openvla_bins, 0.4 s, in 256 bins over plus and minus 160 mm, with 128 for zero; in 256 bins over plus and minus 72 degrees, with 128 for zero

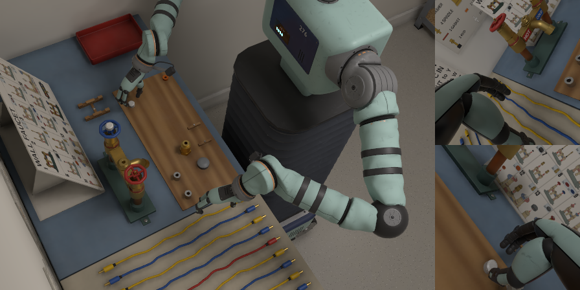R -261 -141 1708, -10 51 85, -75 52 -40, 32, tips 13 17 104, 20 62 105, 5 62 105. L -2 156 1430, -9 51 86, 98 -11 17, 71, tips 13 2 105, 20 -81 105, 5 -81 105. Base. Camera 1458, 9 -51 -86

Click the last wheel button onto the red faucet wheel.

126 132 140 129 128 129 102 128 128 128 128 128 128 128 128 128 128 128 128 128 128 128 225 128 128 128 128 128 128 128 128 128 128 128 128
